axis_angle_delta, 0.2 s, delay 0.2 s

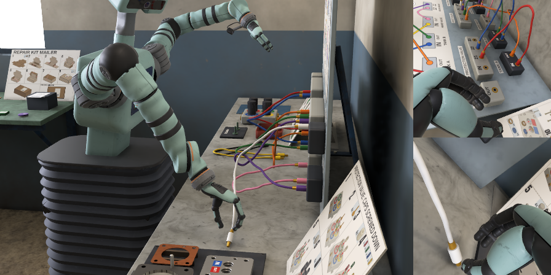R 467 -431 56, 8 -9 -99, 98 -19 10, 28, tips 13 19 104, 18 59 105, 3 59 105. L 465 468 387, 57 22 -79, -36 93 0, 27, tips 13 -19 105, 18 -59 105, 3 -59 106. Base. Camera 689 -1703 659, -20 94 -28, 98 21 -2

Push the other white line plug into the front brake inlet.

right position: 0.4 0.7 -2.6; rotation: -0.49 -0.87 0.08 0.4; gripper: 2.8; thumb: 0.0 0.0 0.0; index: 0.0 0.1 0.0; middle: -0.1 0.0 0.0
left position: 0.0 0.0 0.0; gripper: 2.7; thumb: 0.0 0.0 0.0; index: 0.0 0.0 0.0; middle: 0.0 0.0 0.0
base: 0.0 0.0 0.0
